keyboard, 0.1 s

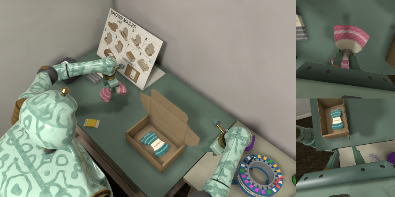R 263 1020 535, -37 88 29, 67 4 74, 41. L -200 1116 941, -1 100 7, 52 6 -85, 20. Base. Camera 1258, 0 79 62, 100 0 0

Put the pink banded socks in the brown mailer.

L> d1 s2 e1 x10
